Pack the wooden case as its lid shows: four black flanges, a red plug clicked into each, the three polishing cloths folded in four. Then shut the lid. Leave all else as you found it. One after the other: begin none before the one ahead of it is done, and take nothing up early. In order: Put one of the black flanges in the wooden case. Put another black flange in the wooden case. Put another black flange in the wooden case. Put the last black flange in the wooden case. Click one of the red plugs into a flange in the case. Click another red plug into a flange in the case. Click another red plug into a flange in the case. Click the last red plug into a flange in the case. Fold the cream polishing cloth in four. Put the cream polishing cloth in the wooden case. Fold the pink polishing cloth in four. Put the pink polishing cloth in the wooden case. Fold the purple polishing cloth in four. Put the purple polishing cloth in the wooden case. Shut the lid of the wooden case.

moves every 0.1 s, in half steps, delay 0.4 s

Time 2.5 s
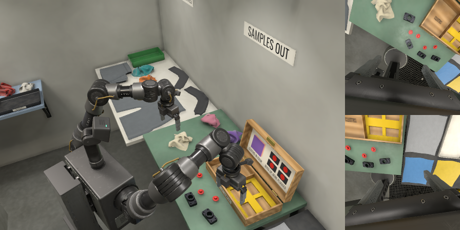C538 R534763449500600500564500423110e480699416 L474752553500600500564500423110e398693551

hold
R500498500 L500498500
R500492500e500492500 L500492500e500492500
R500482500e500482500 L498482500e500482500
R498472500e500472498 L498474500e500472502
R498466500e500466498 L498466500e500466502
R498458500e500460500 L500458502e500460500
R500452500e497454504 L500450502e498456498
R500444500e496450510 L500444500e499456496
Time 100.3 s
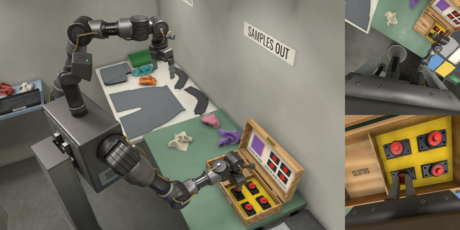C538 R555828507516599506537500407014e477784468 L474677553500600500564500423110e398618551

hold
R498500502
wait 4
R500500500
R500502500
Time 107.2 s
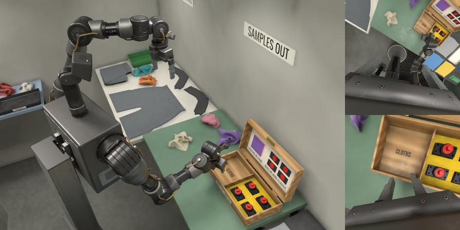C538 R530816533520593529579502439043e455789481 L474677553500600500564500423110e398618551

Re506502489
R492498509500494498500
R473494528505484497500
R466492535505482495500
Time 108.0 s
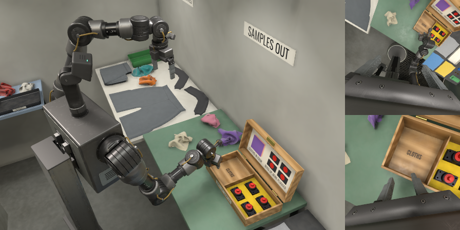C538 R524815539519592534585502448046e451790480 L474677553500600500564500423110e398618551

R490498512502494498500e500500502
R478494523503488496500e487500508
R478494521503488496500e484500510
R486496514502492498500
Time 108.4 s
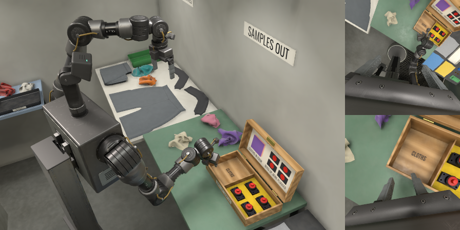C538 R524815539519592535587501450046e453790479 L474677553500600500564500423110e398618551

R493498507
R498500502500498500500
hold
hold
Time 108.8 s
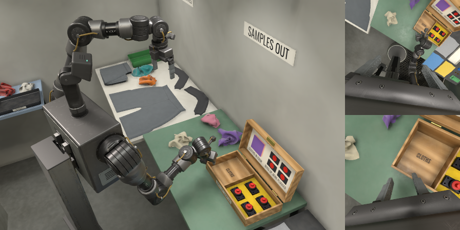C538 R520814543518591538590500456050e450790481 L474677553500600500564500423110e398618551

hold
hold
L504506501500498498500
L514516500498494498500
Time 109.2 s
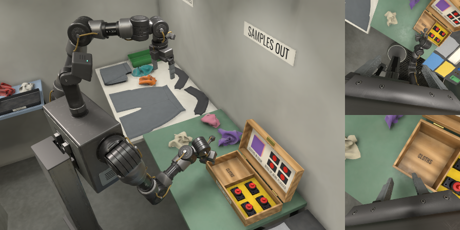C538 R520814543518591539590500457050e450790481 L474677553500600500564500423110e398618551

L526528500495492495500
L536540500493488491500
L545552499492482488500
L551562496490478486500
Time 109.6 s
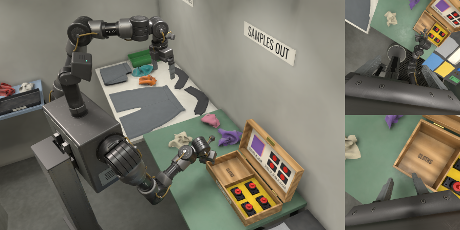C538 R519814543518591539590500457050e450790481 L475679553501600500565499424110e398619552

L556570491488474486500
L563576488485470483500
L567582485481464481500
L568586481477458480500
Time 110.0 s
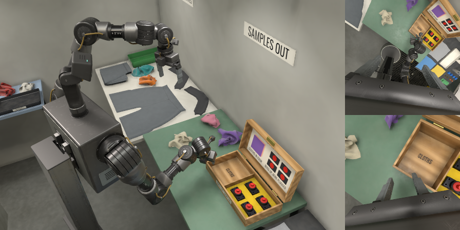C538 R520814543518591539590500457050e450790481 L485691553510599494575489435110e404623559

L568588479473454481500
L569586477469448481500e545572572
L567582477465444480500e544584576
L563578476461440479500e540592576
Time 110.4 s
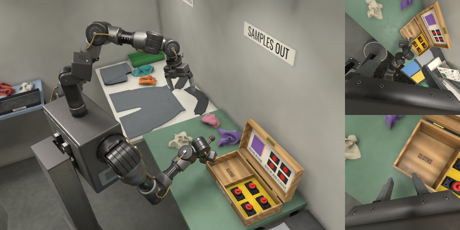C538 R520814543518591539590500457050e450790481 L497706550523596486585473455110e413632570

L560574482457434481500e535600573
L553568487452430482500e531608570
L547562496450428484500e526616565
L541558507448426483500e518622562
